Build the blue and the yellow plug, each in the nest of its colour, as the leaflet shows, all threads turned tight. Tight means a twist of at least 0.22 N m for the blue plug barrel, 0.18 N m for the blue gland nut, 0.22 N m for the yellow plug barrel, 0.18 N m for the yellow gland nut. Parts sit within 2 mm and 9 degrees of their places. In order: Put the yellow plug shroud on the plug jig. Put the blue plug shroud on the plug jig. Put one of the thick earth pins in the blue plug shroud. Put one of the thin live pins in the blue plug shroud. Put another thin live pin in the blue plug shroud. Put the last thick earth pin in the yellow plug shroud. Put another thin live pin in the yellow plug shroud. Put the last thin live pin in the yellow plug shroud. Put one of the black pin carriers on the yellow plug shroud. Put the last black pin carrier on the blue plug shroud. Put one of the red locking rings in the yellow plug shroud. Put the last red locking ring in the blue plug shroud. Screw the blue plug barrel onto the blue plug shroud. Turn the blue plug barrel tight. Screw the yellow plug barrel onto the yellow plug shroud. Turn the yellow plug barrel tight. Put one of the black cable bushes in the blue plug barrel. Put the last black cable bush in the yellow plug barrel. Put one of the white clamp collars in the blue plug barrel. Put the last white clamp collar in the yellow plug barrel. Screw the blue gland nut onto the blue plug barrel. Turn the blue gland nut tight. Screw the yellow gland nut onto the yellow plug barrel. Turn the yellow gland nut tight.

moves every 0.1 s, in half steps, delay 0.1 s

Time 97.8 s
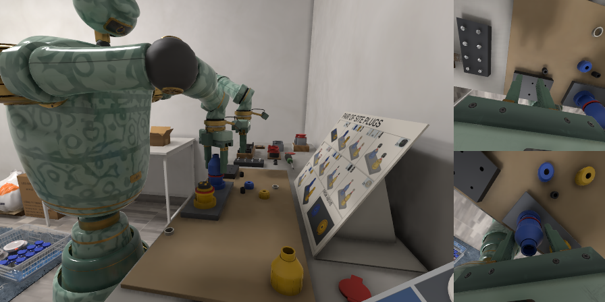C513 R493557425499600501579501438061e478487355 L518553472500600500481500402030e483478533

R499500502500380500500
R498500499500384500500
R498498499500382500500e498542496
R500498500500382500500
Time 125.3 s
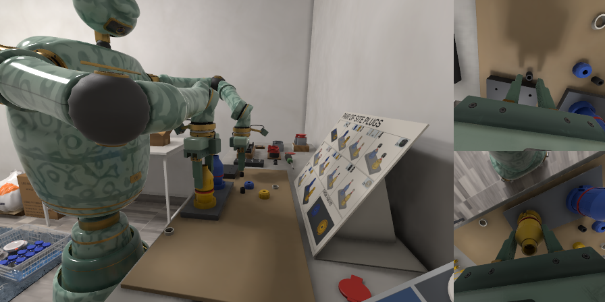C513 R487556393500600500548499588049e465504324 L516567460500600500481500402030e491485523

R499502502502618501500
R499502502502618501500
R499502502500618500500
R499502502500618500500e503474502
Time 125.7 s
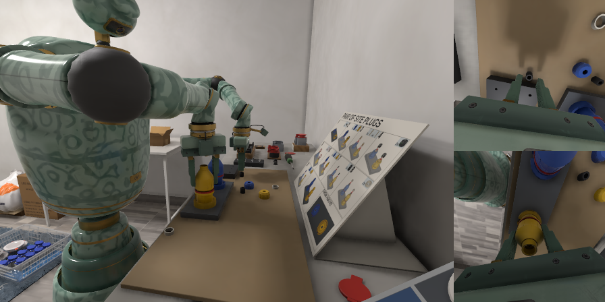C513 R487556393500600500598500519049e466497323 L516567460500600500481500402030e491485523

R499502502500618500500
R500502500502618501500
R500502500502618501500
R500502500500616500500
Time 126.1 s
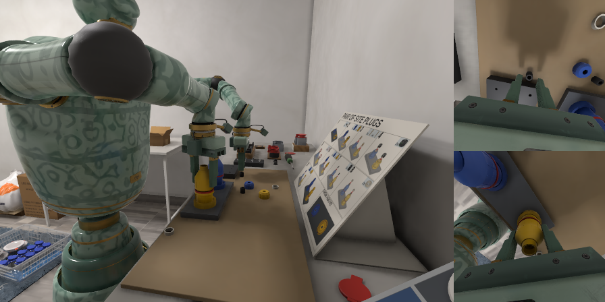C513 R487556394500600501577501436049e467490324 L516567460500600500481500402030e491485523

R500502500500618500500
R498502499500620500500e501474505
R498502499500616500500
R498502499500618500500
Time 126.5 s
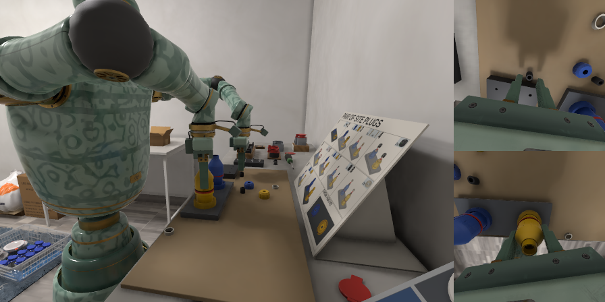C513 R487556394500600501499501400049e468483325 L516567460500600500481500402030e491485523

R498502499500618500500
R498502499500610500500
R498502499500568500500
R498502499500526500500
